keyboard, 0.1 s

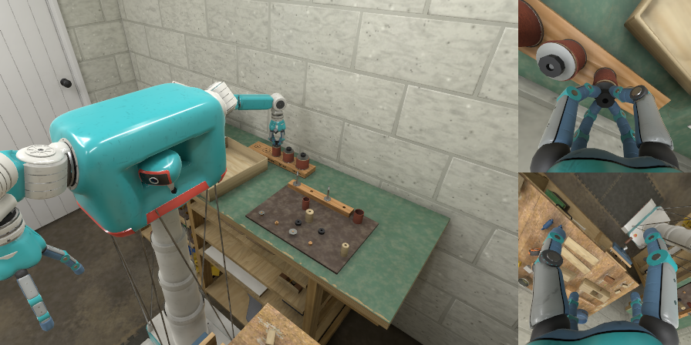R -369 447 302, -5 100 -7, 68 9 73, 126, tips 0 -73 123, 72 0 123, 0 72 123, -72 0 123. L 82 795 1399, 0 100 0, -79 0 -61, 18, tips 0 18 123, 17 0 122, 0 -14 123, -16 0 123. Base. Camera 901, -1 58 82, 100 1 0

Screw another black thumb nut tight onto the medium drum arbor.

L> e11 x15
